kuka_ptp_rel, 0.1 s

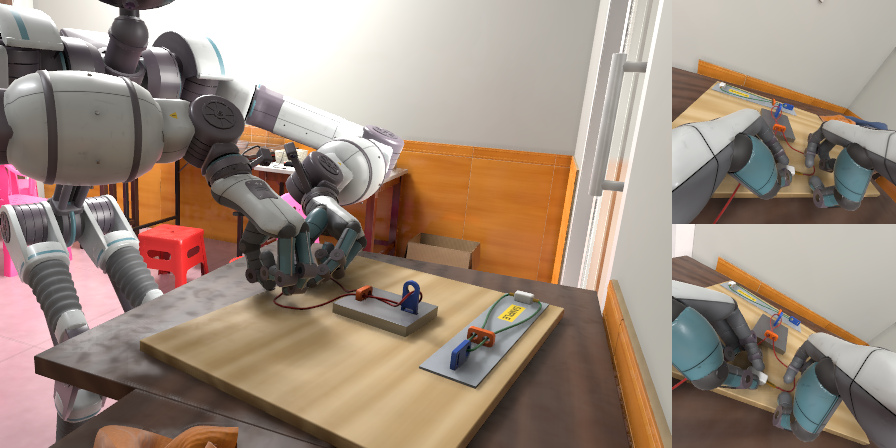R joints 118 45 -89 122 40 -82 82, 735 -90 801, 10 -1 -99, 99 -4 10, 7, tips 24 39 133, 26 78 136, 9 54 93. L joints 101 50 -81 123 19 -43 128, 729 -23 812, 17 -81 -55, -98 -21 0, 0, tips 20 -45 152, 24 -73 154, 9 -56 78. Torso joints 271. Base. Camera 1256 -577 1078, -63 74 -24, 75 66 6

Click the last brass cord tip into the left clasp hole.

R: GRIP(11.0)
